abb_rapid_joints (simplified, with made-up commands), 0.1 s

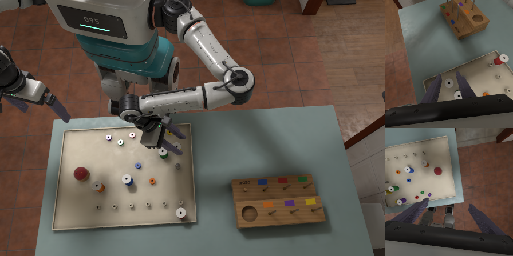R joints 110 22 -85 91 -71 102 -108, 435 -68 244, 0 0 -100, 0 -100 0, 128. L joints 92 52 -94 120 79 -115 -21, 383 329 93, -2 49 -87, 100 5 0, 46. Torso joints 394. Base. Camera 691 455 1030, -37 -10 -92, -25 97 0
T_ROB_R: MoveAbsJ [110.4,22.0,-84.9,90.9,-70.5,102.0,-108.2], v10, fine, tool0;
T_ROB_R: g_MoveTo 128.0;
T_ROB_L: MoveAbsJ [91.7,51.7,-94.1,119.6,79.2,-115.0,-21.4], v10, fine, tool0;
T_ROB_L: g_MoveTo 45.6;
Set_torso [394.2];
Set_base [0.0,0.0,0.0];

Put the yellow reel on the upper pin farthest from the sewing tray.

T_ROB_R: MoveAbsJ [110.6,22.0,-85.1,90.9,-70.4,101.9,-108.2], v20, fine, tool0;
T_ROB_L: MoveAbsJ [94.0,48.5,-99.1,119.3,81.0,-112.2,-16.3], v200, fine, tool0;
Set_base [-0.1,0.0,0.0];
